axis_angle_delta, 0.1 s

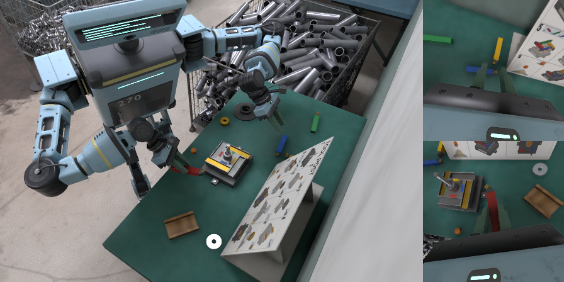R 451 13 126, 45 46 -77, 72 -69 0, 20. L 475 402 148, 55 33 -77, 52 -86 0, 28. Base. Camera 1042 -206 1003, -56 31 -76, 49 87 -1

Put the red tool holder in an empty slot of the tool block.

right position: -0.2 0.7 3.9; rotation: 0.00 0.00 1.00 3.0; gripper: 0.0
left position: 0.0 0.0 0.0
base: 0.0 0.0 0.0
